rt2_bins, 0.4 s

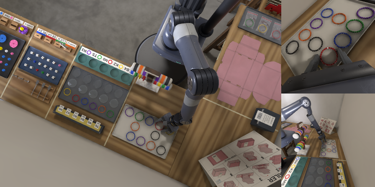R 587 154 21, 52 -37 -77, -58 -82 1, 62. Base. Camera 512 -11 1108, -6 -4 -100, -41 91 -1

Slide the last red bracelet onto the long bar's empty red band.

0 106 127 153 98 149 148 120 128 128 128
